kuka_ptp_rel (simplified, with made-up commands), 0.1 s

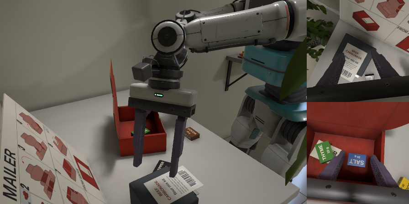R joints 83 4 -103 71 -125 68 -97, 618 10 865, 52 -3 -85, -7 -100 0, 69. L joints 96 34 -108 55 -94 77 -103, 647 383 942, 17 24 -95, 81 -58 0, 70. Torso joints 384. Base. Camera 725 725 1256, -19 -88 -43, -97 22 -2

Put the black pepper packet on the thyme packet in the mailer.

R: PTP_REL {A1 0.88, A2 0.30, A3 0.44, A4 0.72, A5 0.68, A6 0.73, A7 -0.21}
L: PTP_REL {A1 0.03, A2 0.01, A3 -0.06, A4 0.83, A5 -0.16, A6 0.04, A7 0.83}
L: GRIP(67.2)
